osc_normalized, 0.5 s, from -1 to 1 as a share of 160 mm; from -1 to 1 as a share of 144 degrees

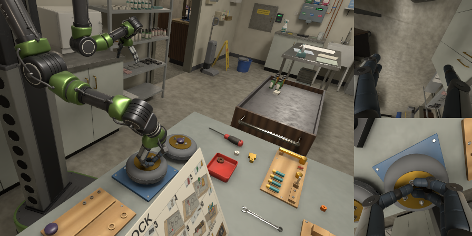R 609 -223 75, -1 -1 -100, -64 -77 2, 0, tips 0 -9 129, 12 9 131, -12 4 129. L 166 550 194, 4 13 -99, -98 17 -1, 126, tips 0 75 145, 12 -74 147, -12 -74 147. Base. Camera 781 -837 648, -14 85 -50, 97 23 12

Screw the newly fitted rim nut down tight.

[0.022, 0.019, 0.002, 0.003, -0.004, -0.209, 1.00, 0.000, 0.000, 0.000, 0.000, 0.000, 0.000, 0.000, 0.000, 0.000, 0.000, 0.000, 0.000, 0.000, 0.000, 0.000, -1.00, 0.000, 0.000, 0.000, 0.000, 0.000, 0.000, 0.000, 0.000, 0.000, 0.000, 0.000, 0.000]
